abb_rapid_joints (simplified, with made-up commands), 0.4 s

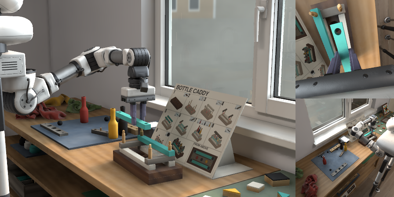R joints -15 109 79 110 68 94 -2, 561 -305 182, -1 0 -100, -100 10 1, 22. Torso joints 587. Base. Camera -249 -1573 538, 55 82 -18, 83 -56 0
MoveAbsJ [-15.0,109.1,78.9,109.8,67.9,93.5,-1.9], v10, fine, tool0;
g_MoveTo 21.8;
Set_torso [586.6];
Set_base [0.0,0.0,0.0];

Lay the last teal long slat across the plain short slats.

MoveAbsJ [-6.6,108.2,83.5,106.7,70.4,90.7,-5.4], v150, fine, tool0;
g_MoveTo 0.0;
Set_base [0.0,0.3,0.0];
